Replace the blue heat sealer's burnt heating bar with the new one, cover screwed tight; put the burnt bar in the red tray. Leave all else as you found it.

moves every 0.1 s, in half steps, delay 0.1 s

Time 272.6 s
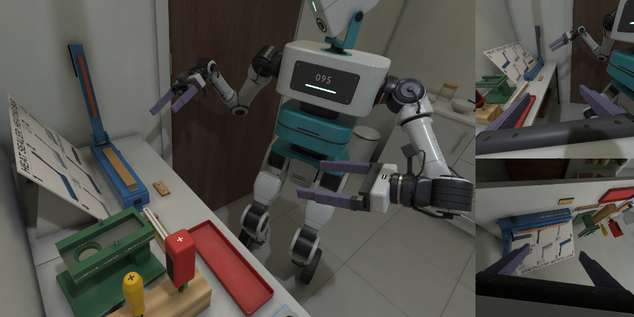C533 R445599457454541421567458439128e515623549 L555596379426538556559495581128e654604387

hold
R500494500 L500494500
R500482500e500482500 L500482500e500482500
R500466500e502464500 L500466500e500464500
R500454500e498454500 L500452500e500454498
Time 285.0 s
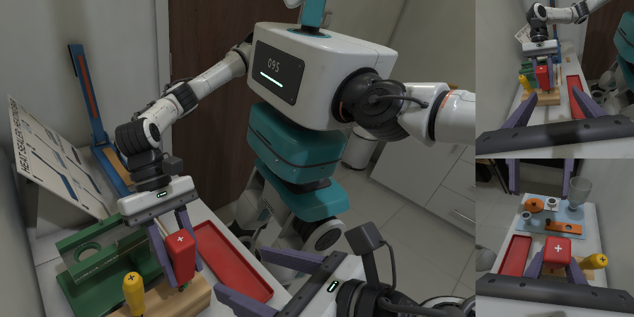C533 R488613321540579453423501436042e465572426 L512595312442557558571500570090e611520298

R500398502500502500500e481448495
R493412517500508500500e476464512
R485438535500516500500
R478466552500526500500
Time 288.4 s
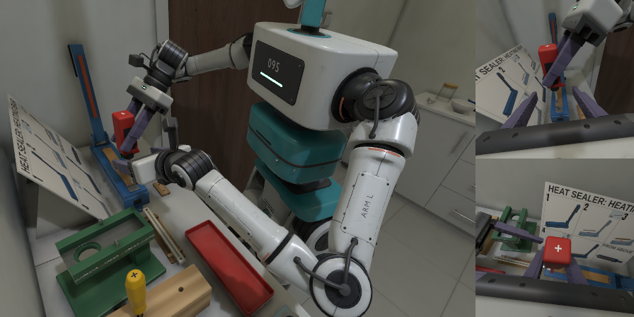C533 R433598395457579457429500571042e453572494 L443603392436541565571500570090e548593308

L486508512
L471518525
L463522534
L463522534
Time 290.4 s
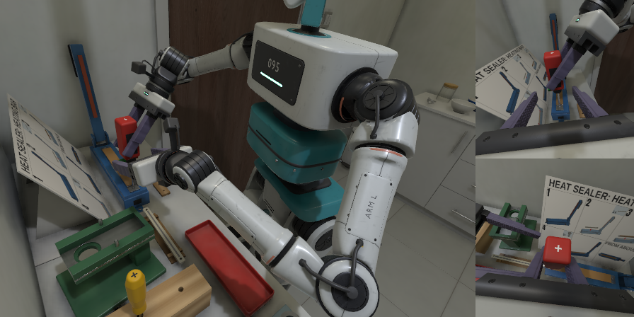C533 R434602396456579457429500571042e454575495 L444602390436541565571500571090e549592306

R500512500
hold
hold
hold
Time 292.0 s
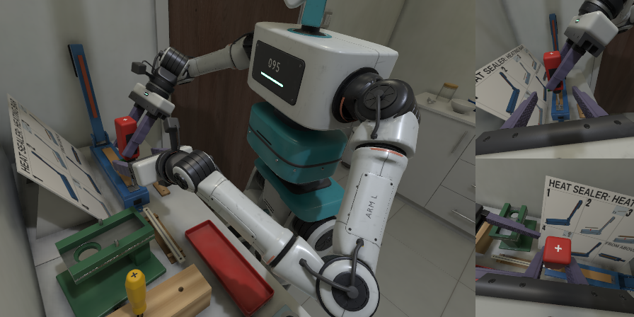C533 R434602396456579457429500571042e454574495 L444602390436541565571500570090e549592306

hold
hold
hold
hold
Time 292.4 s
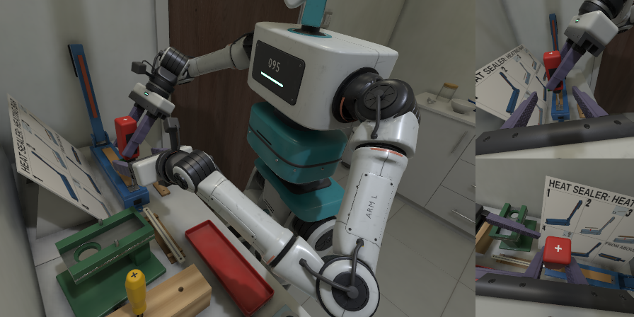C533 R434602396456579457429500571042e454574495 L444602390436541565571500570090e549592306

hold
hold
R500514500
hold
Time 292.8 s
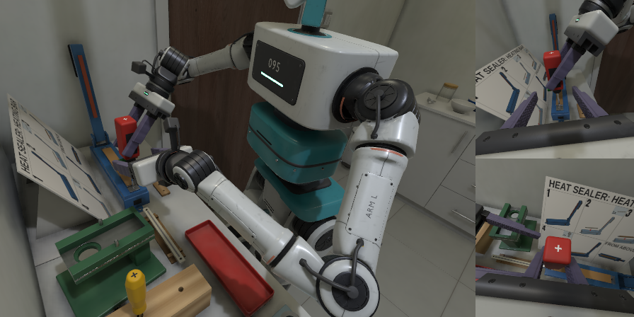C533 R434601395456579457429500571042e454574495 L444602390436541565571500570090e549592306

hold
hold
R500500502
R501484504
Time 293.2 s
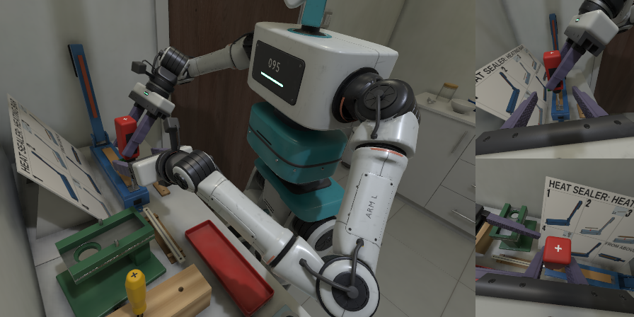C533 R434601396456579457429500571042e454574495 L444602390436541565571500570090e549592306

R495462507
R487448518500502500500
R464464544500506500500
R444486567500508500500
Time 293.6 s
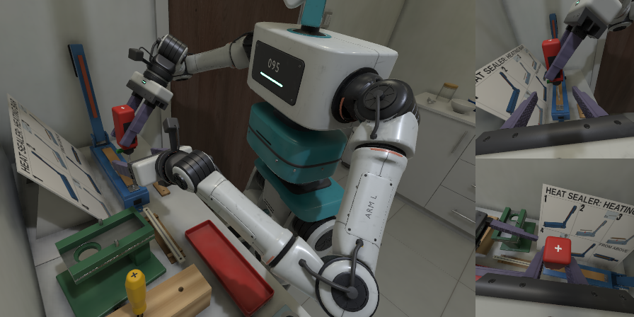C533 R430594400456579458431500572042e453570498 L444602389436541565571500570090e549592306

R433498579500508500500
R431500581500508502500
R431500581500508502500
R431500581500510502500e534466564 L500500500
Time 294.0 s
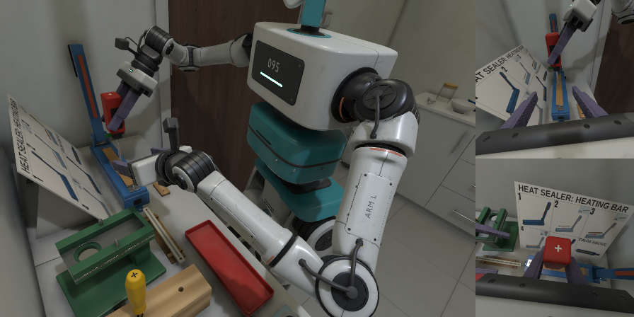C533 R415594418453579460435500576042e461565514 L444602390436541565571500570090e549592306

R433500581500510500500
R433500581500508500500
R433500581500508502500
R439502576500508502500
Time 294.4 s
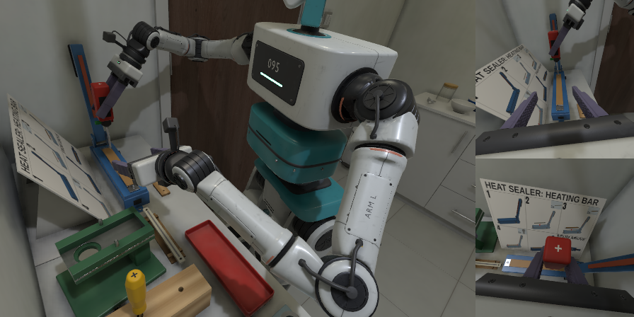C533 R400594436451579463440500580042e468558525 L444602390436541565571500570090e549592306

R454510556500506500500
R473518534502504500500
R488514516
R497504505500502502500
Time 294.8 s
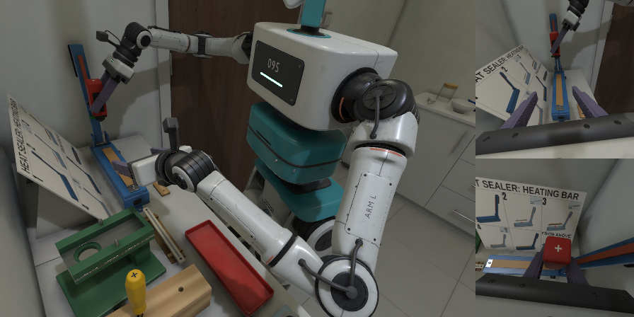C533 R393597444450579465442500582042e470557528 L444602390436541565571500570090e549592306

hold
hold
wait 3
R502508502500500498500
R504520501
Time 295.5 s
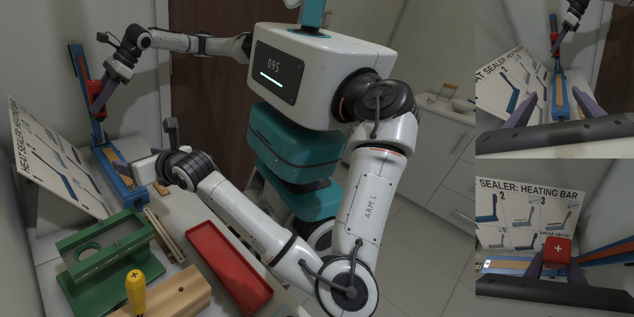C533 R393598444449579465443500582042e471557528 L444602390436541565571500570090e549592306

R502522500
R502518500
R500516500
R500516500
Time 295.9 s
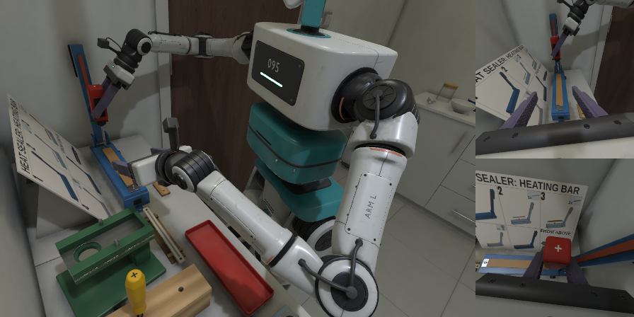C533 R393602444449579465443500582042e471557528 L444602390436541565571500570090e549592306

R502516500
hold
hold
hold
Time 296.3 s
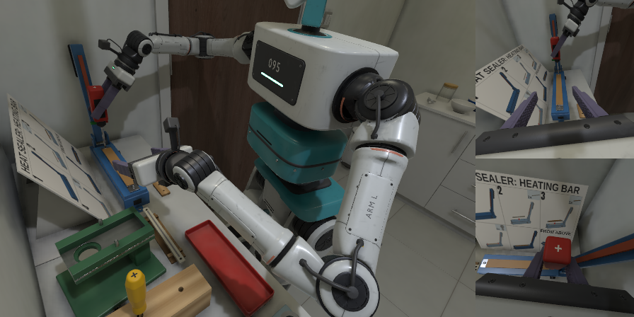C533 R393602444449578465443500582042e471558528 L444602390436541565571500570090e549592306

L483512519495502495466
L466524540488504490500
R500516502 L450532558483504484500
L444540567479504481500
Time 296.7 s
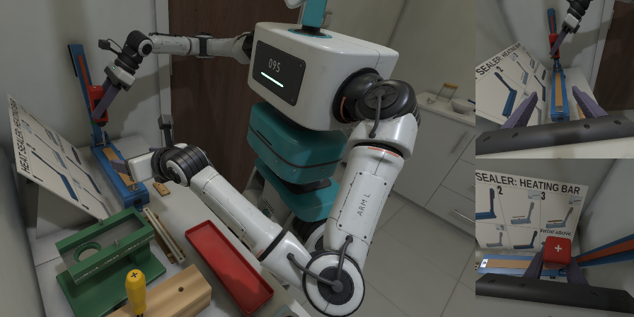C533 R393602444449578465443500582042e471558528 L438606397441550563573500568090e537592313

L440542572477504479500
R500516500 L440542572477504479500
L442542572477504481500
L445540567479504483500
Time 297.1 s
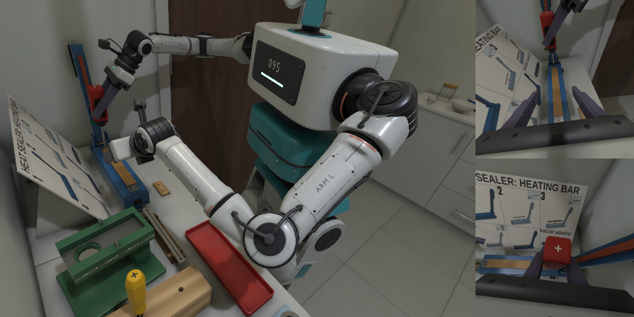C533 R393602444449579465443500582042e471558528 L427614411451566556575500566068e515585330

R502514502 L456530553484504486500
L467522537488502490500
L482512517493500495500
L493504505
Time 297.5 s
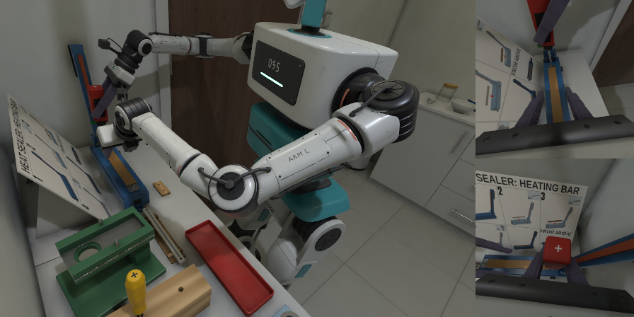C533 R393602444449578465443500582042e471557529 L419620422459576550577500564056e505579344

hold
hold
hold
hold
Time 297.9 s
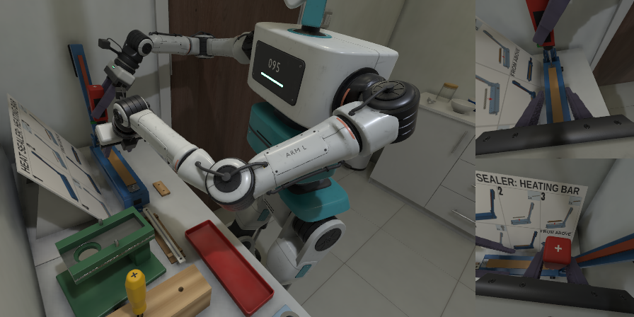C533 R393601444449578465443500582042e471557529 L418620422459577549577500564056e505579344

hold
hold
hold
hold
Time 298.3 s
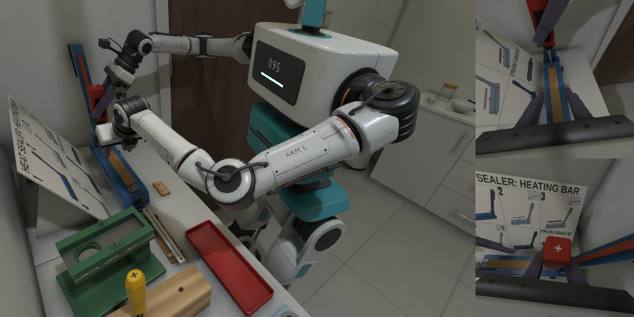C533 R393601444449578465443500582042e471557529 L418620422459577549577500564056e505579344

hold
hold
hold
hold
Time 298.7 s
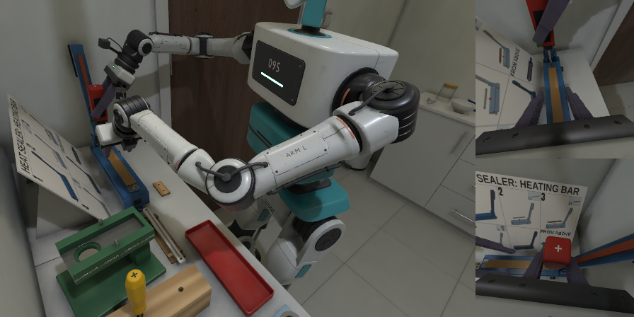C533 R393601444449578464443500582042e471557529 L418620422459576549577500564056e505579344

R502502502
R502486502 L498506500
R503462504 L495522505
R507440509 L491540509
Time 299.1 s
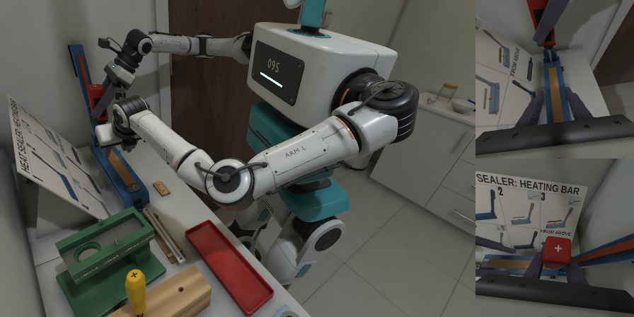C533 R393600444450579465443500582042e471557528 L418621422459577549577500564056e506579345

R523440529500490500500 L489548510
R538448549500478500500 L489546510
R548458561498472500500 L493540509
R550468565500472500500 L497532507500500500460
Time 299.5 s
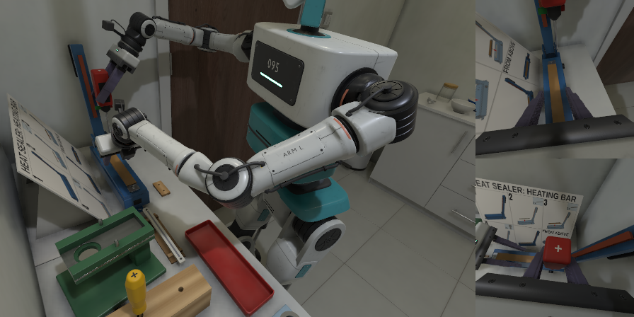C533 R399588452454579460434500575042e481544537 L416631424459577550577500564056e506582350

R541476554500476500500 L496518503500500500460
R530482538500484500500 L498508500500498500460
R515490522500492500500 L500502500500498500460
L500502500
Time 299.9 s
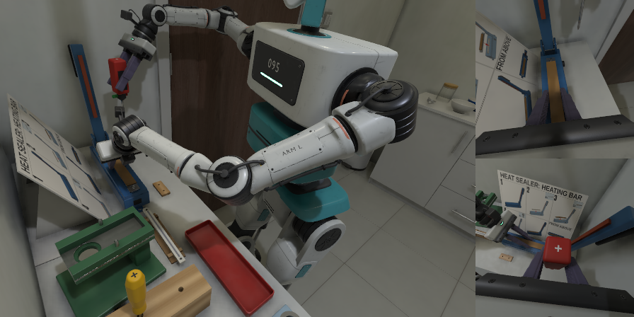C533 R407583462460579453424500565042e492532542 L415635425459577549577500564029e506582351

hold
hold
hold
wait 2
L500490500
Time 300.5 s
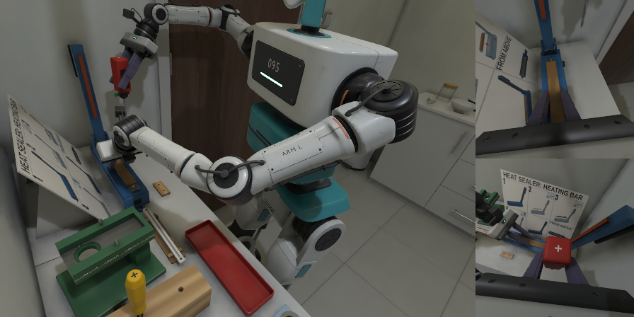C533 R407583463460579453423500564042e492532542 L415635425459577549577500564029e506582351

L500478500
L500466500
L505466503
L523478519
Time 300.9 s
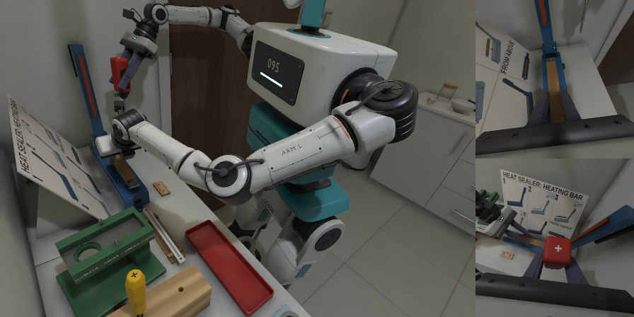C533 R407583463461579453423500564042e492532542 L415629425459577549577500564029e505580349

L544494536500496500500
L560508549500494500500
L570518558500494500500
L574524560500494500500
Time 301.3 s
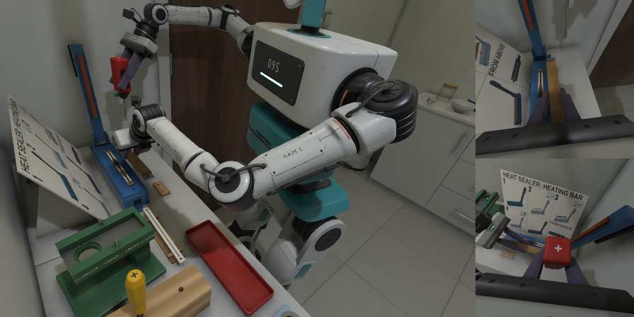C533 R407583463461579453423500564042e492532542 L427630435457577547574500567029e508585349

L572528558500494500500
L558542548500496498500
L544556536502498498500
L525556518502498500500
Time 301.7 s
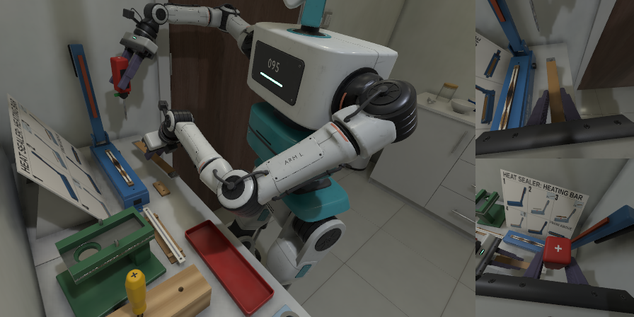C533 R407583463460579453424500564042e492532542 L440639446456577546571500570029e513592353

L509546505
L502528500
hold
hold
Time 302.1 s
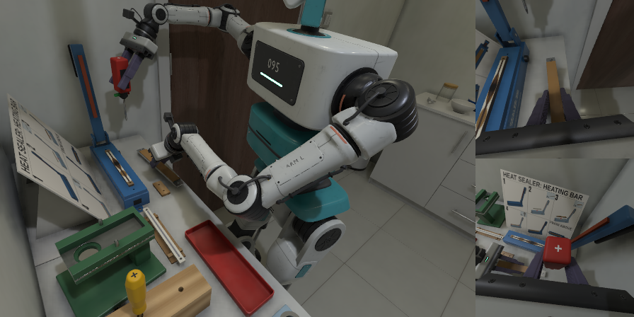C533 R407583463461579453423500564042e492532542 L441646446455577546571499570029e515595354

hold
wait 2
L498506500
L498512500498500502500
L500516500
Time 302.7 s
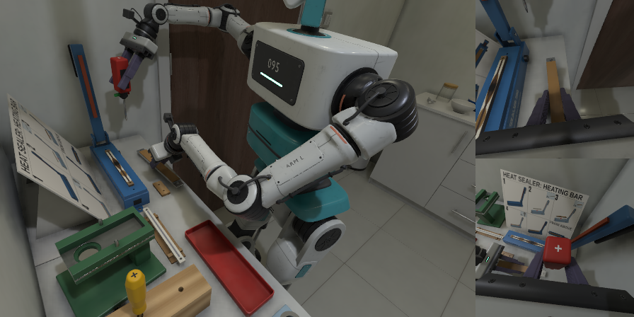C533 R407583463460579453424500564042e492532542 L441647446455577546571500570029e515595355

L500514500500500500519
L500510500
L500504500
hold
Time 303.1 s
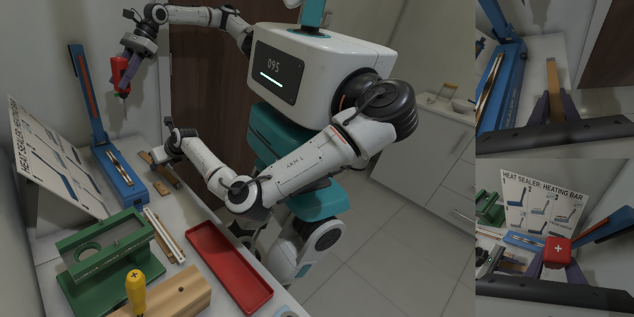C533 R407583463460579453423500564042e492532542 L441649447455577546571500570048e516596355

hold
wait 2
L502478500
L500452498500500500494
L491430493
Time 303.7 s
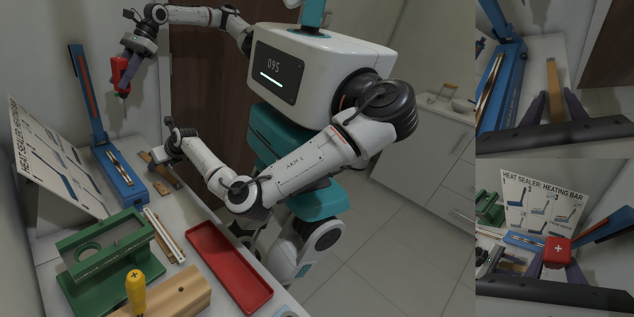C533 R407583463460579453423500564042e492532542 L441644446455577545571500570048e515594354

L483422482
L467432467500504500500
L452448451500506500500
L443460442500506500500
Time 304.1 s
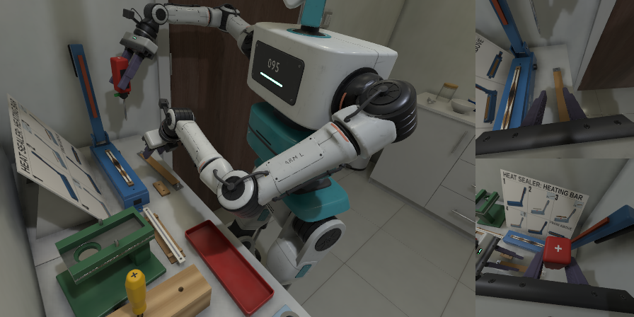C533 R407583463460579453423500564042e492532542 L436631441455577546572500569042e510587349

L440466438500506500500
L442470440500506500500
L445474444500506500500
L457482456
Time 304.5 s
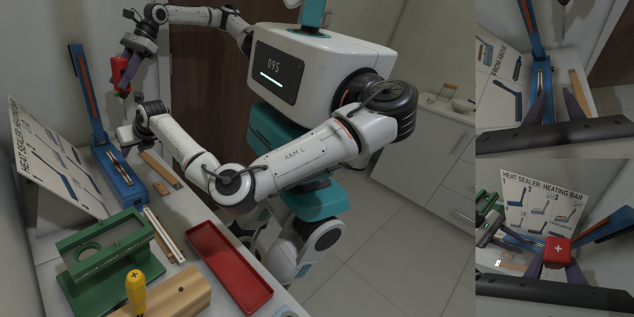C533 R407583463460579453424500564042e492532542 L423624428458577548575500566042e506580344

L471490472500502502500
L488498486
hold
hold
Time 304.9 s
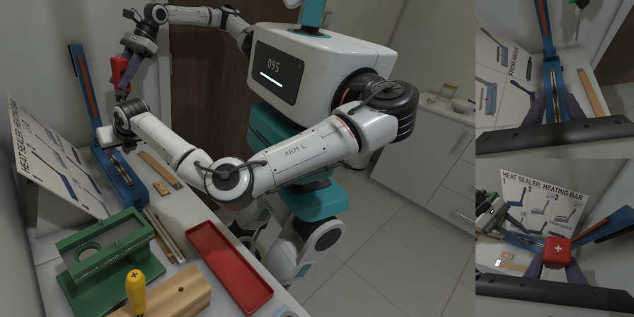C533 R407583463460579453423500564042e492532542 L418622422458577549577500564042e505578344

hold
L500500500
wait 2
L495520505500502498500
L491538507
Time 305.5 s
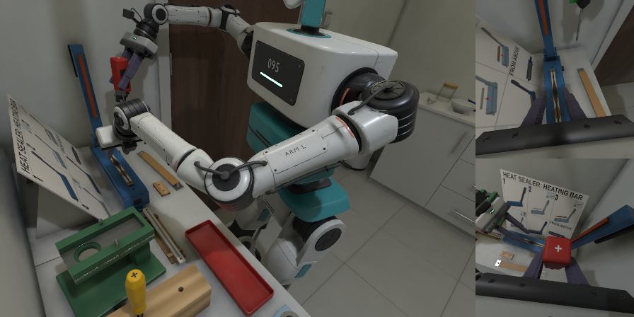C533 R407583463460579453424500564042e492532542 L417624423459577549577500564042e505578345

L491542509
L495538509
L497532505
L496526503500500502460
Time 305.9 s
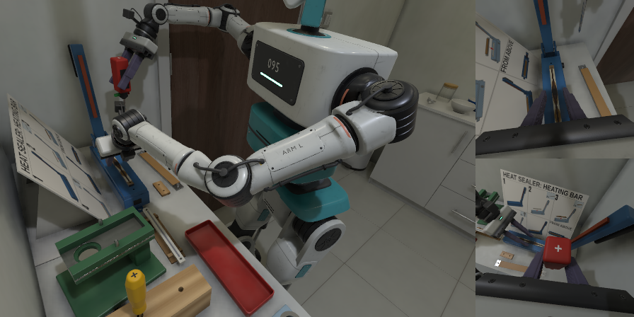C533 R407583463460579453423500564042e492532542 L416632424459577549577500564042e505581349

L497516505500500500460
L498508502500500500460
hold
L500500498500500500479
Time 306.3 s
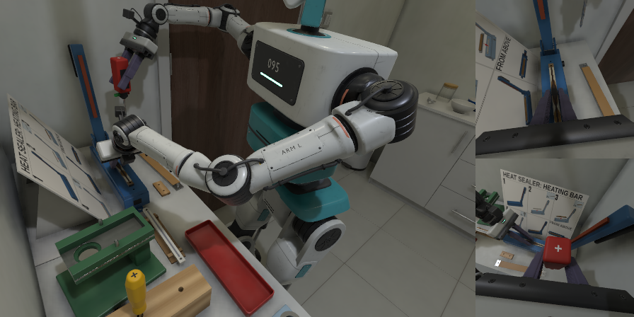C533 R407583463460579453423500564042e492532542 L415635425459577550577500564015e505581350

hold
L500500500
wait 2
L500488500
L500474500
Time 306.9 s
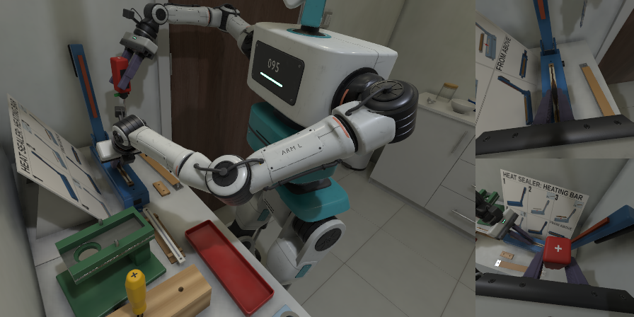C533 R407583463460579453423500564042e492532542 L415634425459577550577500564015e505581350

L502462500e497492494
L509462495
L533472475
L558484455
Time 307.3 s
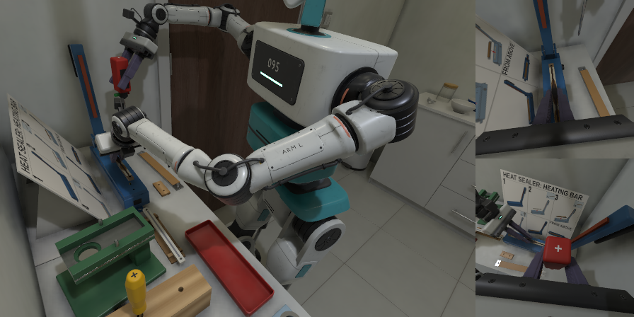C533 R407583463461579453423500564042e492532542 L417627424459577549577500564015e506580345

L576496442
L584500439
L585502436
L585502436
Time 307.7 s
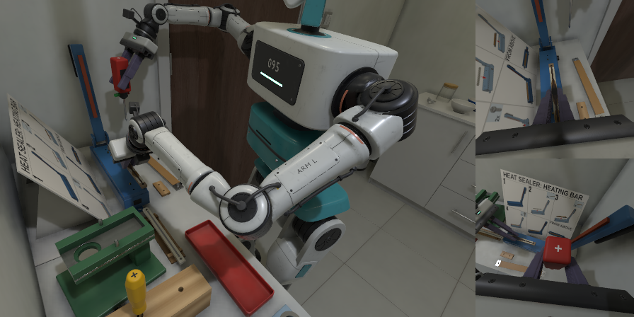C533 R407583463461579453423500564042e492532542 L433626411458577549577501564015e518586326

L585504436500502498500
L583504437
L583506437
L586508438
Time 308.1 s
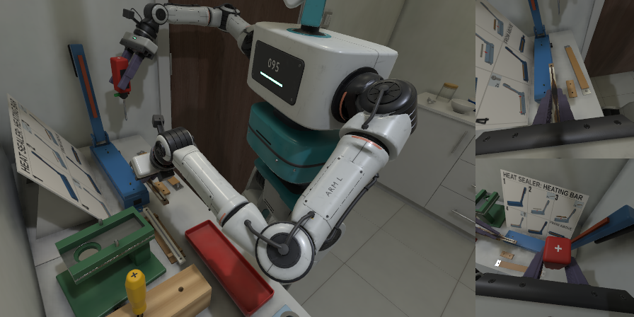C533 R407583463461579453423500564042e492532542 L451626397459577549577501564015e534587310

L586510438
L583512437
L583514437
L584516439
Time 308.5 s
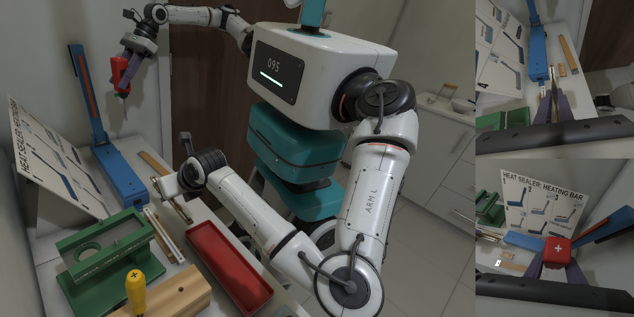C533 R407583463461579453423500564042e492532542 L472629381459577549577500564015e555584298

L583518437500502500500
L581518437
L581520437
L582520439
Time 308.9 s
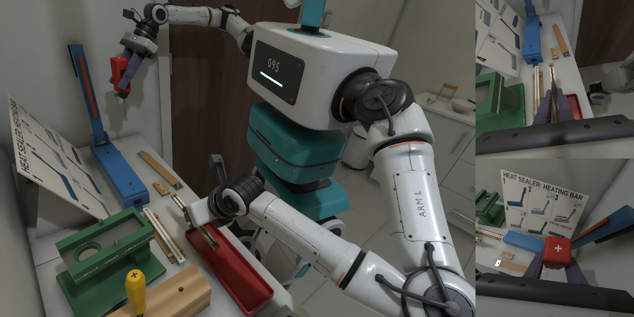C533 R407583463461579453423500564042e492532542 L488632369459577549578501563015e578573291

L580518439
L576520442500502498500
L554528457
L531534477
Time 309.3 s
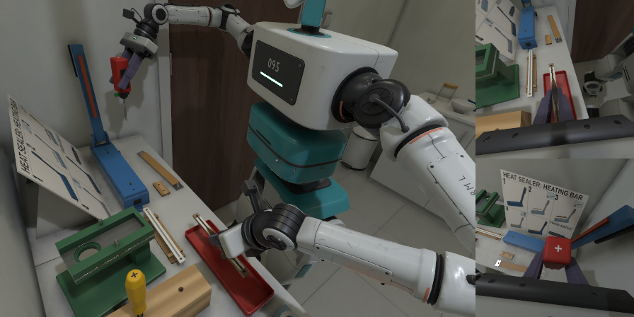C533 R407583463460579453423500564042e492532542 L504637356460577550578500563015e594558289

L513524490
hold
hold
hold
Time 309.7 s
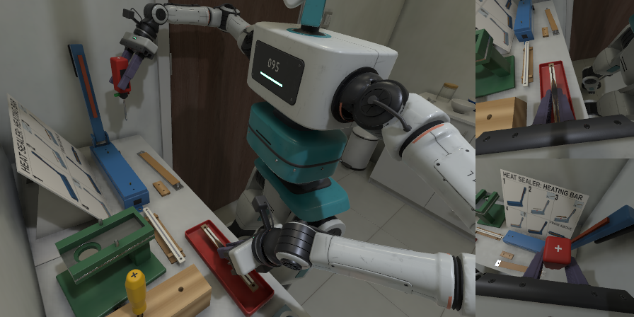C533 R407583463460579453423500564042e492532542 L507641355460577550578500562015e594558289

hold
L502504498502496502500
L504510497502494502500
L504516497
L500518500500498500500
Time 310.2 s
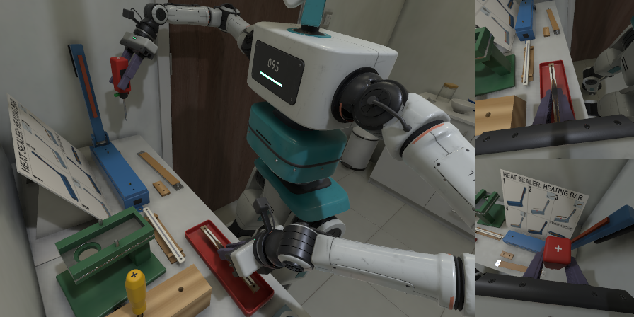C533 R407583463460579453423500564042e492532542 L507642354458576549576500564015e595558289

L498518500
L500518500
L502518500
L502516500500500500519
